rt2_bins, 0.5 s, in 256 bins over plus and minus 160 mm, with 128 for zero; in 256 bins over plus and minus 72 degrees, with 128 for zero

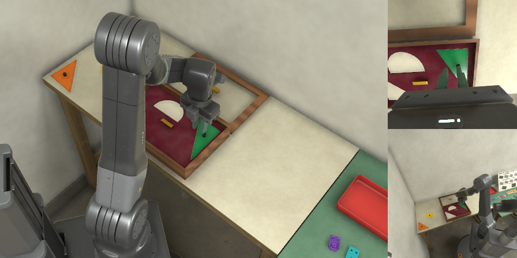R 341 288 67, 0 0 -100, 60 -80 1, 20. Base. Camera 109 -518 1148, 16 59 -79, 97 -25 0

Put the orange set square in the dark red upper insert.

0 57 199 135 130 126 145 208 128 128 128
